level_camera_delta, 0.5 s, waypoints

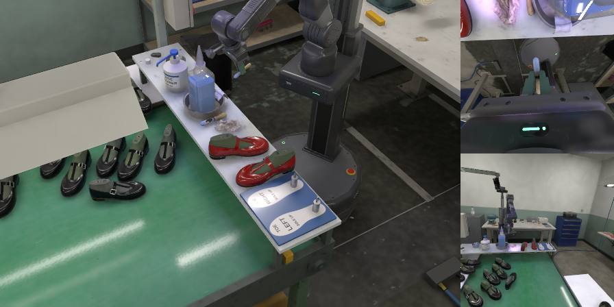R 31 1053 1561, 25 95 19, -54 -2 84, 9. Base. Camera 1243, -1 69 72, 100 1 0

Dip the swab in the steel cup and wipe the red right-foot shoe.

R543557332484463515491 B500500500
